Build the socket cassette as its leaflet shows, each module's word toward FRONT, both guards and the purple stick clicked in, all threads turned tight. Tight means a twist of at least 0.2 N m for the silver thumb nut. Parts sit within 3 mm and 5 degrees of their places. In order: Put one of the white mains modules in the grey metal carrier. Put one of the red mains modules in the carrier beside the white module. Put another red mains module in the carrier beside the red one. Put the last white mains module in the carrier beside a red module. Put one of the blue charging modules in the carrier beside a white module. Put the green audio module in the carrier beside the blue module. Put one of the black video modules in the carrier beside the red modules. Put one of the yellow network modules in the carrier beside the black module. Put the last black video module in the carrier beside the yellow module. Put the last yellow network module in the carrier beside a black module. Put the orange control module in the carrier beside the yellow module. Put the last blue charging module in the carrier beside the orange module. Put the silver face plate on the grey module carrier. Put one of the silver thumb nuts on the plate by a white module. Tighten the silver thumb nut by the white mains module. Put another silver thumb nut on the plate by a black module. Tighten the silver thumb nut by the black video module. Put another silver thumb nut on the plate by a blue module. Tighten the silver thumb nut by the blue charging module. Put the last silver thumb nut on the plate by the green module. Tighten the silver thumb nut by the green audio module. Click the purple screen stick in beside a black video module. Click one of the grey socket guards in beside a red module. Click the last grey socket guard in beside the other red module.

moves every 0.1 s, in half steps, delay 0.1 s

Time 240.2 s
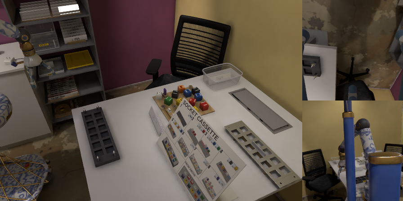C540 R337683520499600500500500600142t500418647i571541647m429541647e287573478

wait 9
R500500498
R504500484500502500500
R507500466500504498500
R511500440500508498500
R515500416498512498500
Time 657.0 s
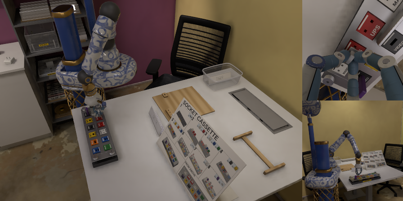C540 R422720484508600503407509464005t500487646i508506644m493505644e451592517

hold
Rt500516491i497489496m501490497
hold
R500504500500498498500
R498508500500496498500
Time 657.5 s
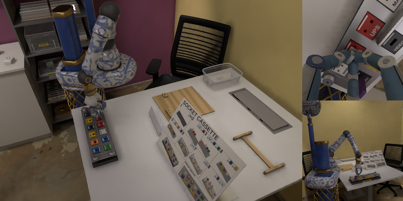C540 R422720484508600503407509463005t500487646i508506644m493505644e451592517

R498508498
R498506500
R500508500
R500508500
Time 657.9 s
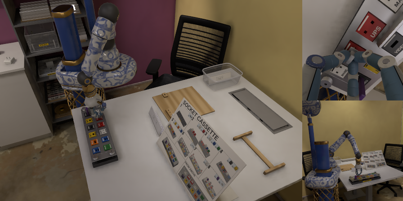C540 R422722484509600503408509462005t500487646i508506644m493505644e450593515

R500500500
hold
hold
hold
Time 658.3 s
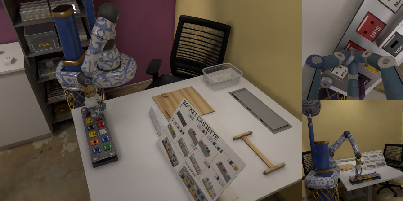C540 R422722484509600503408509462005t500487646i508506644m493505644e450593515

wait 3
R500496500
R500494500
hold
R498500500500502500500
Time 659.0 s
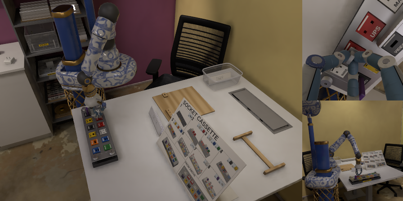C540 R422721484509600503408509462005t500487646i508506644m493505644e450592516

R498504500
R500506500
R500508500
R500508500
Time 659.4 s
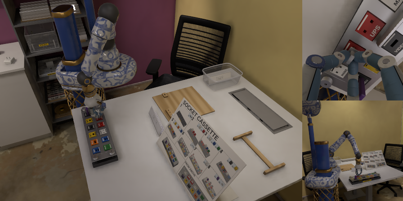C540 R422722484509600503408509463005t500487646i508506644m493505644e450593515

R500510500
R500510500
R500510500
R500506500
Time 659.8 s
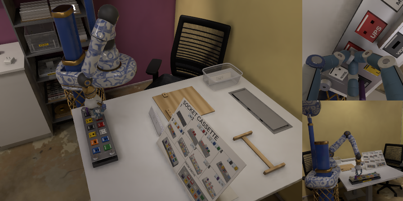C540 R421724484509600503408509463005t500487646i508506644m493505644e449594514

R500500500
hold
R500500500
hold
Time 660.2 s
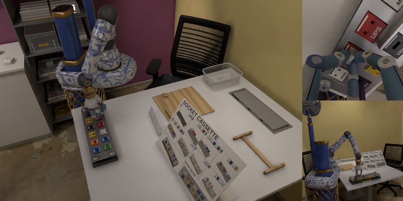C540 R421724484509600503408509463005t500487646i508506644m493505644e449594514

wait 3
R500504500
R500506500
R500508500
R500510500
